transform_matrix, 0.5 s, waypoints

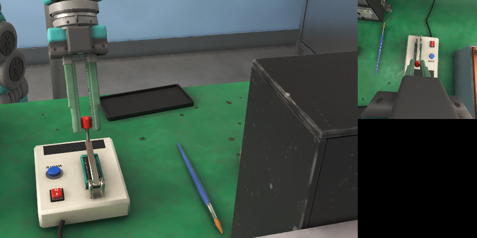R 546 156 870, 52 0 -86, 0 -100 0, 15. Camera 1191 101 1269, -82 25 -52, 26 96 4
matrix: 0.856 0.002 0.517 0.546 0.002 -1.000 0.000 0.156 0.517 0.001 -0.856 0.870; gripper: 0.015

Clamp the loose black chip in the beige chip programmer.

matrix: 0.868 0.002 0.496 0.542 0.003 -1.000 -0.001 0.156 0.496 0.002 -0.868 0.856; gripper: 0.027
